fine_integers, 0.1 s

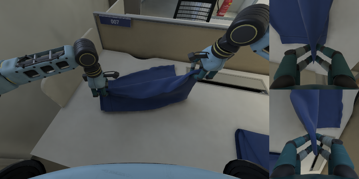R 446 -261 968, 24 1 -97, 97 6 24, 0, tips 19 -9 129, 19 7 128, -19 8 129, -19 -7 129. L 416 151 870, 0 0 -100, -100 -7 0, 1, tips 19 9 129, 19 -9 128, -19 -7 128, -19 7 128. Base. Head 0 55. Camera 125 -1 1309, 57 0 -82, 0 -100 0
44609,-26085,96766,20293,21598,2590,0,1857,-890,12879,1857,690,12807,-1857,783,12874,-1857,-701,12891,41602,15136,86957,-22927,21468,-20,126,1852,896,12908,1857,-850,12812,-1857,-734,12832,-1857,735,12848,0,0,0,4,9615

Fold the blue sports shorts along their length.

46004,-25922,94698,20349,21656,2501,0,1832,1464,11413,1857,-2593,10314,-1857,-2669,10198,-1857,2770,10141,42371,15199,85911,-23059,21592,298,0,1854,-1556,11349,1857,2527,10327,-1857,2586,10282,-1857,-2632,10257,9,3,1,4,9601
